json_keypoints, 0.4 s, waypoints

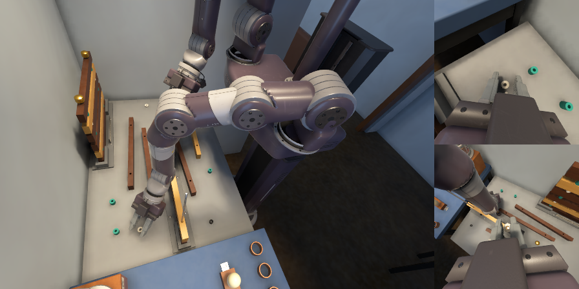R 354 -39 1074, 51 42 -75, 64 -77 0, 18. L 494 198 762, 46 47 -75, 71 -71 -1, 35. Base. Camera 433 435 1522, -33 -55 -76, -93 30 19
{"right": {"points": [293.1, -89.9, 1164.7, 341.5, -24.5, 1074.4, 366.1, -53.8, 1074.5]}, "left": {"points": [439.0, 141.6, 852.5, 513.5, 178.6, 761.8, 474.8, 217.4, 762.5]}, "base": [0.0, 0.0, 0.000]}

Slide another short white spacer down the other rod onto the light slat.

{"right": {"points": [292.0, -89.7, 1152.0, 343.5, -26.7, 1062.4, 364.1, -51.7, 1062.5]}, "left": {"points": [439.0, 141.7, 840.6, 513.5, 178.6, 749.8, 474.8, 217.5, 750.5]}, "base": [-0.4, -0.2, 0.000]}
